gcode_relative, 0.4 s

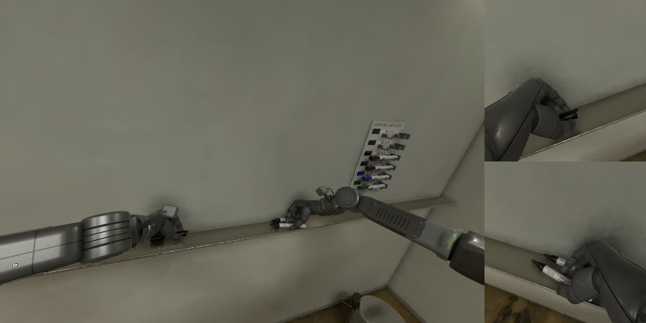R 633 -372 815, -1 53 -85, 100 -1 -1, 8, tips 15 30 124, 16 63 125, 6 43 75, -10 40 66, -22 40 59. L 631 15 851, 17 -45 -87, -98 0 -19, 5, tips 16 -32 125, 15 -60 126, 7 -44 67, -10 -41 59, -21 -40 54. Base. Head -17 6. Camera 226 -29 1231, 89 -29 -35, -28 -96 8

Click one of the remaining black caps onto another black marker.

T1 G91 G1 X0.0 Y0.0 Z0.0 A0.0 B0.0 C0.0 S9.8
T1 M100 (index) -0.1 1.2 0.7
T2 G91 G1 X0.0 Y0.0 Z0.0 A0.0 B0.0 C0.0 S0.0
